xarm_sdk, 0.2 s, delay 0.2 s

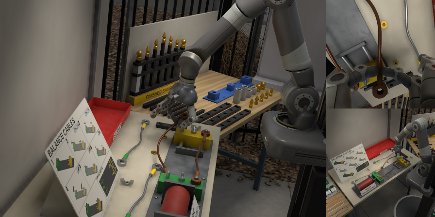R 486 -97 949, 7 -8 -99, 82 -57 10, 6, tips 0 -18 157, 30 99 175, 0 12 159, -30 99 175. Camera 548 1756 1751, 0 -93 -38, -99 -5 13
arm.set_servo_cartesian([485.7, -97.2, 948.9, 174.1, 1.4, 55.1])
arm.set_gripper_position(33)
arm.move_thumb(0.0, -17.7, 157.4)
arm.move_index(30.3, 99.0, 175.0)
arm.move_middle(0.0, 11.5, 159.4)
arm.move_ring(-30.3, 99.0, 175.1)

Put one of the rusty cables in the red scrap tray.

arm.set_servo_cartesian([472.4, -68.4, 1029.7, 174.6, 17.5, 60.1])
arm.set_gripper_position(0)
arm.move_thumb(0.0, -5.3, 150.1)
arm.move_index(30.3, 98.9, 175.1)
arm.move_middle(0.0, -8.6, 147.0)
arm.move_ring(-30.3, 98.8, 175.2)
